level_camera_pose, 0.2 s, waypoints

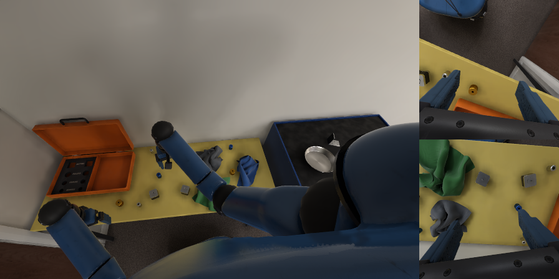R -164 702 377, 0 100 0, -94 0 -34, 94. L -466 779 128, 0 100 0, -94 0 -35, 94. Base. Head -20 54. Camera 961, 0 81 58, 100 0 0
R459675344500600500406500466094 L383695282500600500406500465094 B500500500 E500500

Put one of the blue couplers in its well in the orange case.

R459676344 B508499487
